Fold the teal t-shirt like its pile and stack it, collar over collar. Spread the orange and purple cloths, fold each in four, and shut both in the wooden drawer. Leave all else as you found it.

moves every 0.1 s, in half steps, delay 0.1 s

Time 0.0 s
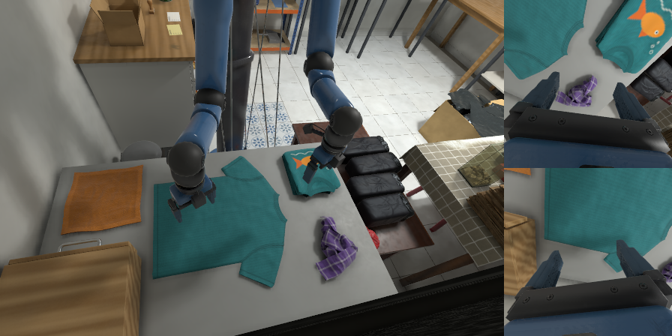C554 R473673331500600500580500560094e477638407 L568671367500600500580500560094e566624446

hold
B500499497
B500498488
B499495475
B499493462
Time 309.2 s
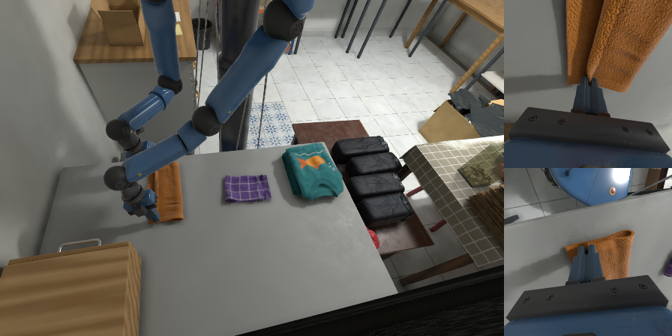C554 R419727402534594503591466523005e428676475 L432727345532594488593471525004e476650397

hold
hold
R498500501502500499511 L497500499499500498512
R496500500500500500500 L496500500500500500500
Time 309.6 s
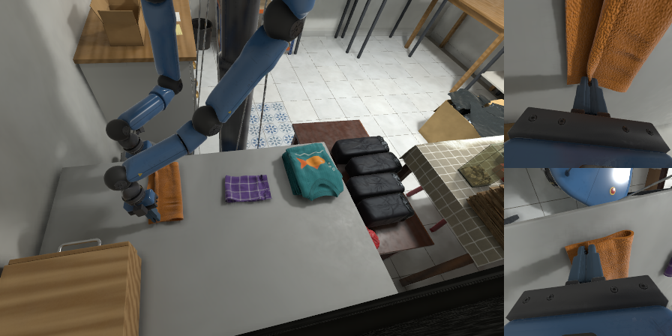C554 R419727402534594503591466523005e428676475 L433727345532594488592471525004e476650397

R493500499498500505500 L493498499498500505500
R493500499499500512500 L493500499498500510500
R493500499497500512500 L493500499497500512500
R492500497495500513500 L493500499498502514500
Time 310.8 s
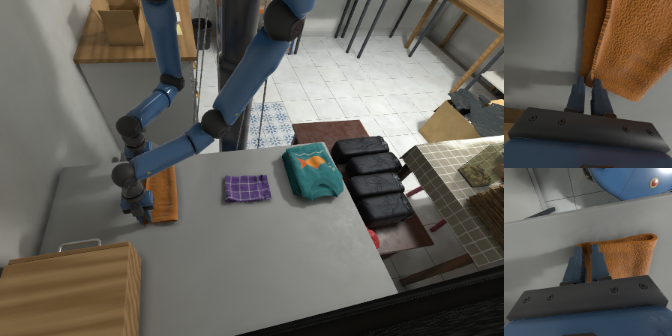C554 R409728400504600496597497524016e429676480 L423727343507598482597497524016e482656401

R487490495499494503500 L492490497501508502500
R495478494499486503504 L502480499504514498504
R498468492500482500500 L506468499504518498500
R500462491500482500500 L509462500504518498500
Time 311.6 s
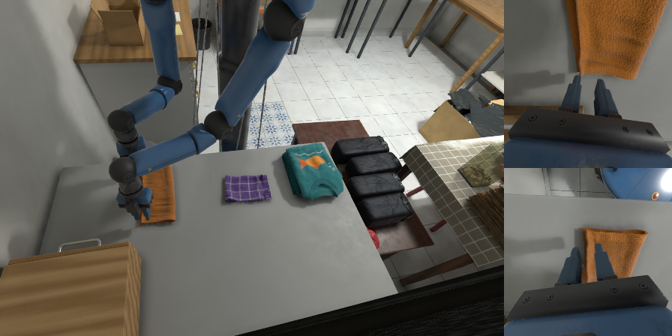C554 R407718396503600495589499545026e427676474 L424717343503599485600497500026e484657401

R513492461502464499500 L529494506504534498500
R517492450502464499503 L535494508504536498504
R520494444502464499500 L540494510503536501500
R524494438501464497504 L544494510503536501503
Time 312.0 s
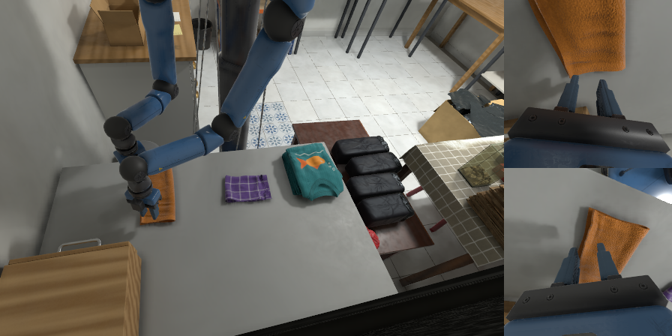C554 R410716386505600498574498567033e425675465 L430716344500599487596497474033e490662403

R523494436499464498500 L543496511504536498500
R523496436500464500503 L542496509504536498504
R523496441502464499500 L537498509504536500500
R521496446501464497500 L533500509504536500500
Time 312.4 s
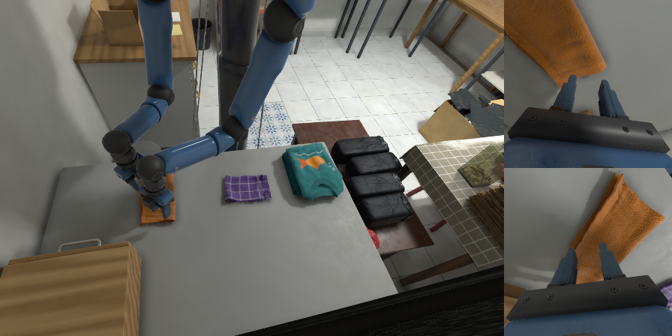C554 R415715372506600501552496585040e424672451 L440715346496599490585498448040e498666407

R519498451499464498500 L526500508502534499500
R518500454499466498504 L522498505501534502504
R520498458498466496500 L520500506503534501500
R518498458498466496500 L519500507503534501500
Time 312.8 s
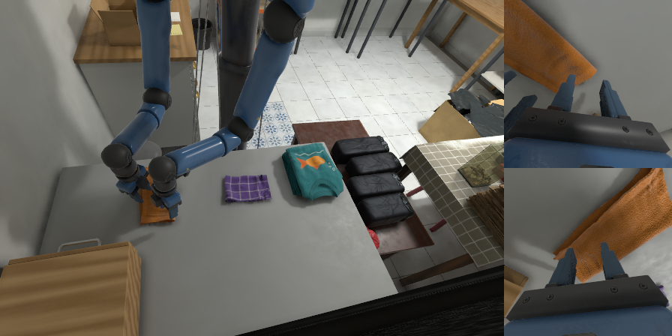C554 R420715362508600503527495596044e424668440 L445715348493599493568500427044e503669409

R516500459499468498500 L517500508503534501500
R519498460499466498504 L516500506501534502504
R520498462498466496500 L514500507501534502500
R519498465496466497500 L514500507503534501500
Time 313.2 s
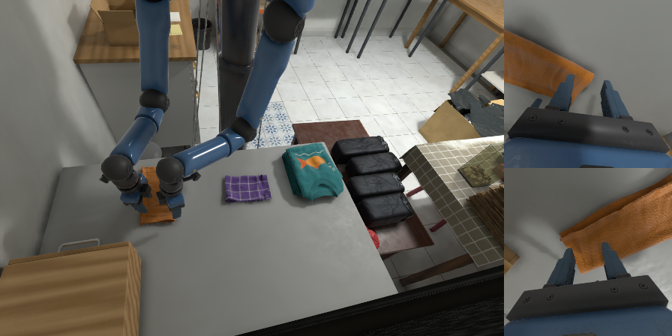C554 R424715353509600505501495600048e424663430 L449715349490599497547502412048e506670410

R520500467496466497500 L511498506503534501500
R519500469499468498500 L508498507503532501500
R511498482499482498500 L504500505500520500500
R504498494499494498503 L501500502500506500503
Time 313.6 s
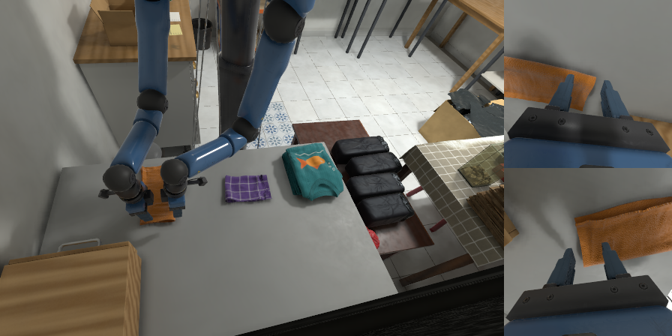C554 R428715346509599506477496597048e426658423 L451715351489599501524504403048e508670411

R498500501500500500500
hold
hold
L500500500500500500503
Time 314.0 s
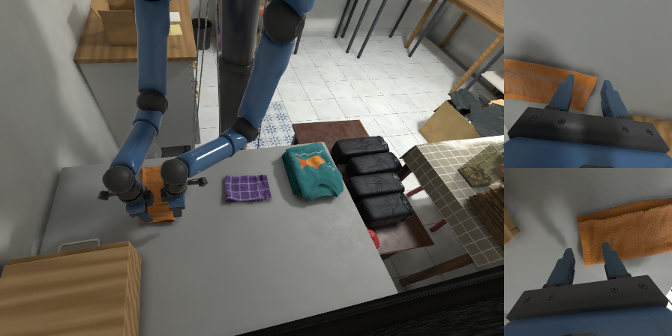C554 R428715345510599506476496597051e426658422 L451715351489599501523504403051e508670411

hold
hold
R489508501 L488508497
R477518502502502499500 L474518497501502502500
R472524502504504498500 L471522496504502503500
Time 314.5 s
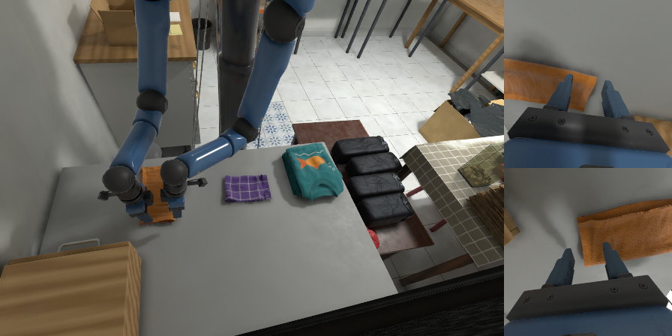C554 R427715345509599506477497597051e425658422 L450715351489599501523504403051e507670410

R477524502504504500500 L474524497504502503500
R485522500504502500500 L481524498
R492522502504502498500 L489522501501502502500
R496522502 L496522500
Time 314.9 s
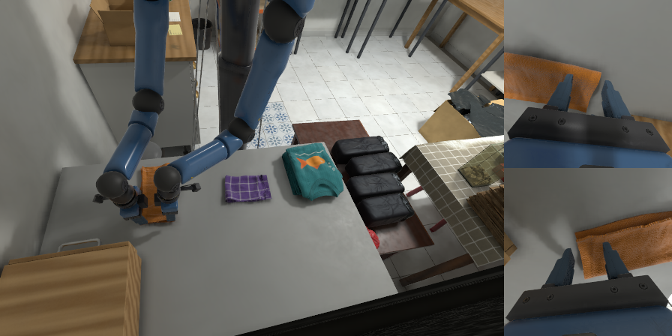C554 R422721346510599509479493598051e423656420 L445721350488599503521506403051e504669408

R499522503 L498522501501500502500
R499522503 L499522503
R499524503 L498524501
R500524500 L500526500
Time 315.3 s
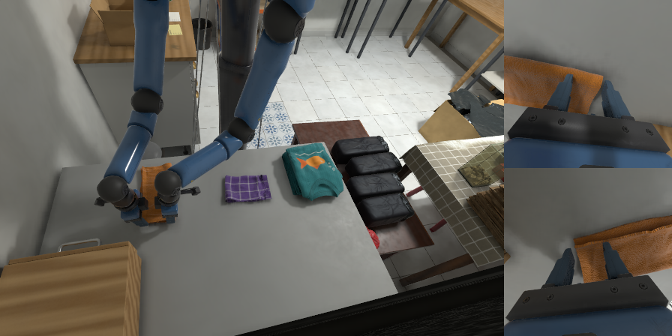C554 R422726346511599510480493598051e422655419 L444726350487599504521507402051e504668408

R503522501 L500522500500500500497
R503514501 L500512500500500500509
L501504502
L501504502
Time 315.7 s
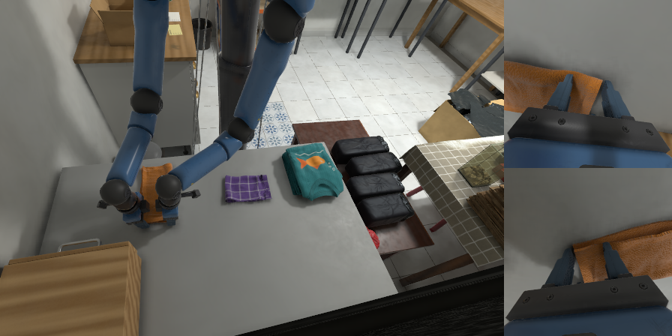C554 R422730346511599510480493598051e422654418 L444730350487599504521507402051e504668407

R501506502500500500500
hold
hold
R501504502500500500496 L500504500500500500495
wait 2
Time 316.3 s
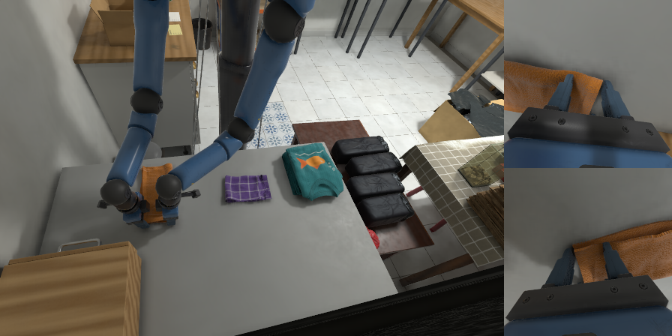C554 R422730346510599510480492598051e423654418 L444730350486599505521507402050e504668407

hold
L502504499
R500506500499500498497
hold
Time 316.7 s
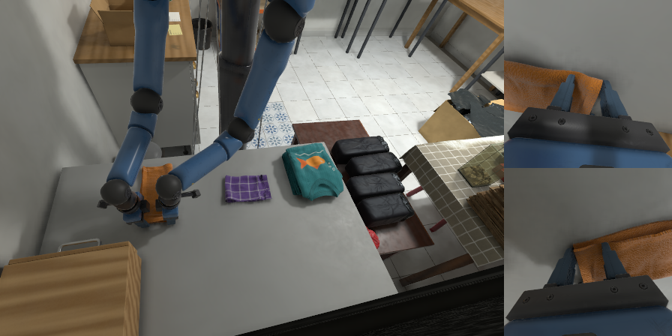C554 R422730346510599510480492598047e423654418 L444730350486599505521508402045e504668407

hold
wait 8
R500506500498500501500
hold
hold
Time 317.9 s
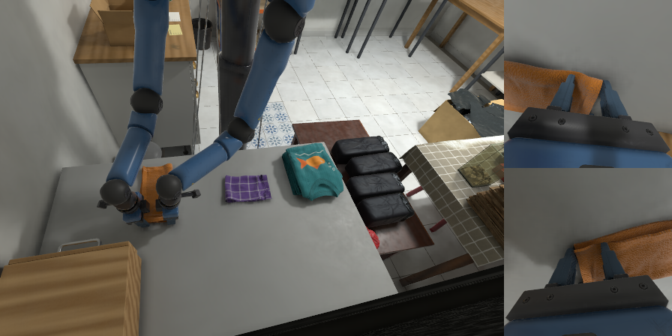C554 R422730346510599510480493598044e422654418 L444730350486599505521508402045e504668407

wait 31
R500506500500500500496 L501504502497500499494
R499506503
R500506504 L500504504499500498494
R498506505
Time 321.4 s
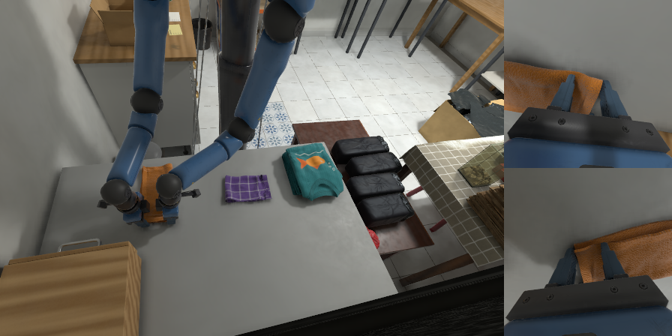C554 R422730346510599510480492598044e423655418 L444730350486599504521507402045e504669408

R498504505499500498496 L501504506500500500494
R499506507 L501504506500500500494
R499506507500500500496 L499506507500500500494
R499506507 L499506507500500500494
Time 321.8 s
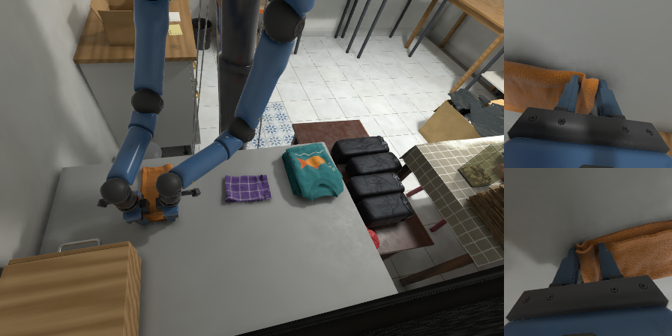C554 R421730347511599510480493598036e422656419 L443730351486599504521507402033e504669409

R499506507500500500496 L501504506499500498494
R499506507 L501506506499500498494
R499508507500500500496 L499506507502500499494
R498506510 L499506507502500499494
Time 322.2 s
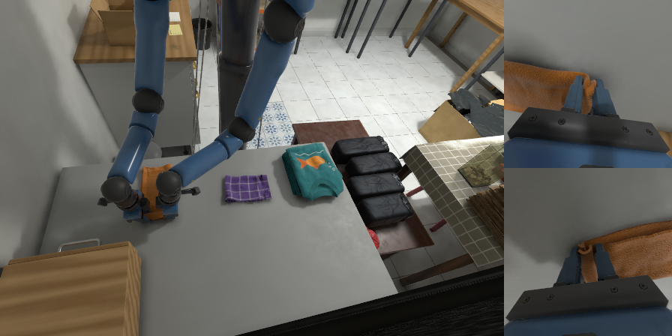C554 R421730348510599509480493598028e423656421 L443730352486599503521506402021e505669409

R500506509500500500496 L501506506500500500494
R499506507 L501506506500500500494
R497508508502500499496 L499506507
R496508511 L498506510499500498497
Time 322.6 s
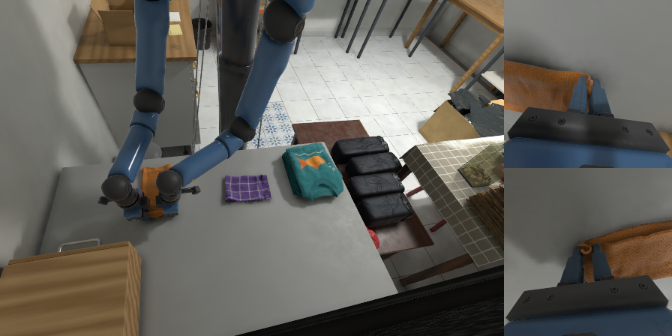C554 R421730349510599509480493598020e423658422 L443730353486599504521507403011e505669410

R498506510500500500496 L498506510
L501506506502502499497
R498508505502500499496
L501506502
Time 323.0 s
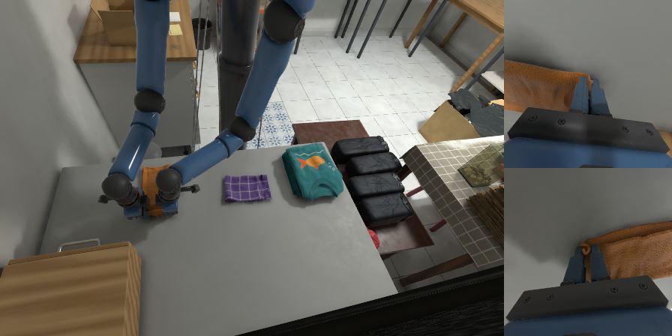C554 R421730350510599509480493598014e423659423 L443730354486599504521507402008e505670411

R500508504500500500497
L501506502499500498497
L501506502499500498504
R497508504502500499497
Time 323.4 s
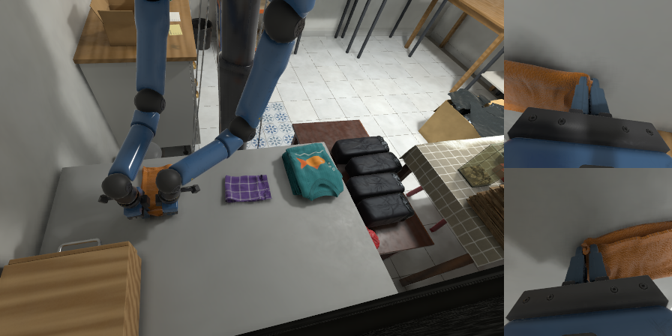C554 R421730351510599509480493598011e423659424 L442730355486599504521507402007e505670411

hold
hold
R498496505500500500500 L502494504500498500500
R496482506497498499500 L501480506499498498500
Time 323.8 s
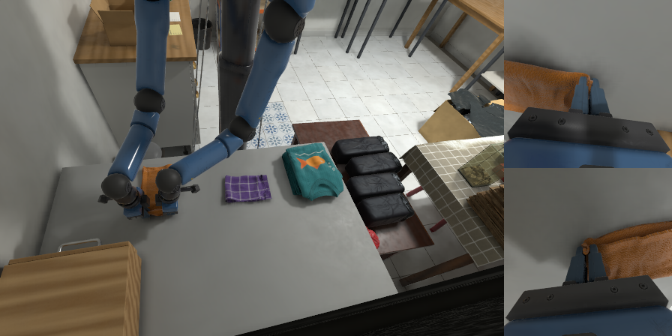C554 R421730351510599509479493598010e422659423 L442730355486599503521506402008e505670411

R497472508497498499497 L499470507499498498500
R496468511497498499500 L498466510497498499500
R496464515495500498500 L497464517495498498500
R497462521490500498500 L497462521490498498500
